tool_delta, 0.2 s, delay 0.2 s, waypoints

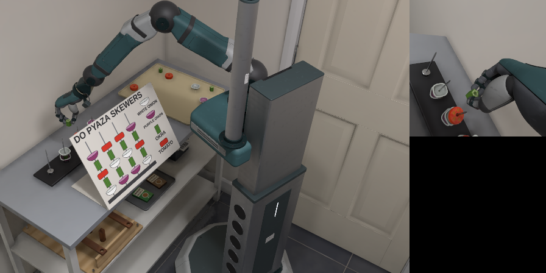R -455 1168 1389, 0 100 0, -99 0 11, 12, tips 15 33 124, 21 62 125, 4 59 125. Base. Camera 1345, 3 66 75, 100 -5 0

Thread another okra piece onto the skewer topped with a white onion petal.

R552514510500500492488t502506498i499494498m500499500 B500500500
